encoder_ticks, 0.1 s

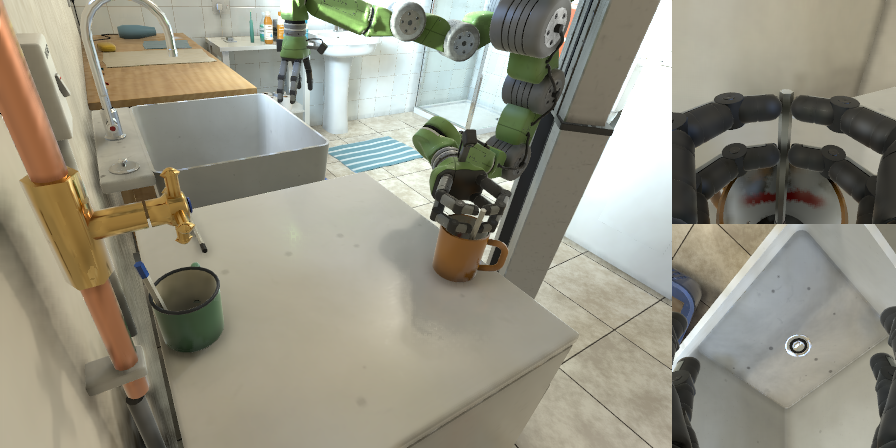R joints -26 60 34 14 127 139 63, 631 72 982, 0 0 -100, 0 100 0, 126, tips 18 -74 147, 18 74 147, -18 74 147, -18 -74 147. L joints 52 -35 33 119 91 77 -55, 134 608 974, -34 93 -13, 94 34 1, 5, tips 18 11 130, 18 -9 130, -18 -10 130, -18 11 130. Torso joints 624. Camera 228 1138 1291, 20 -80 -56, -96 -27 5
1752,2728,2436,2211,3493,3626,2766,126,18,-74,147,18,74,147,-18,74,147,-18,-74,147,2642,1647,2427,3397,3086,2927,1421,5,18,11,130,18,-9,130,-18,-10,130,-18,11,130,624

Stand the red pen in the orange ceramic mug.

1752,2728,2437,2211,3493,3626,2765,126,18,-74,147,18,74,147,-18,74,147,-18,-74,147,2638,1644,2428,3400,3082,2932,1418,13,18,17,130,18,-16,130,-18,-17,130,-18,16,130,625
